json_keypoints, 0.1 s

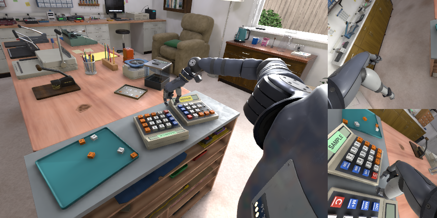R 335 -633 74, 0 0 -100, 93 37 0, 15, tips 15 26 124, 15 68 126, 6 44 74, -10 40 66, -22 39 59. L 503 197 294, 0 0 -100, -100 0 0, 96, tips 15 12 123, 21 -106 124, 4 -106 125, -13 -107 122, -28 -104 102. Base. Camera 255 123 534, 13 -83 -55, -98 -19 6
{"right": {"points": [335.9, -632.9, 194.5, 319.1, -639.1, 74.6, 351.6, -626.2, 74.4], "thumb": [15.4, 25.8, 124.4], "index": [15.5, 67.8, 125.8], "middle": [6.0, 43.5, 74.0], "ring": [-10.5, 40.0, 66.2], "little": [-21.6, 39.2, 59.3]}, "left": {"points": [503.4, 196.8, 414.0, 445.4, 196.8, 294.1, 561.4, 196.8, 294.0], "thumb": [15.1, 12.0, 123.1], "index": [21.1, -105.7, 124.2], "middle": [4.0, -106.2, 125.3], "ring": [-12.5, -106.9, 121.5], "little": [-28.1, -104.4, 102.2]}, "base": [0.0, 0.0, 0.000]}

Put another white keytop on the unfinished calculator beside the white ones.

{"right": {"points": [374.2, -596.4, 195.3, 357.1, -600.6, 75.4, 390.2, -591.7, 75.3], "thumb": [15.5, 25.8, 124.5], "index": [15.4, 67.5, 125.8], "middle": [5.7, 43.7, 73.4], "ring": [-9.5, 40.0, 66.0], "little": [-21.4, 39.2, 59.3]}, "left": {"points": [503.4, 197.1, 413.7, 445.4, 197.1, 293.7, 561.4, 197.0, 293.7]}}
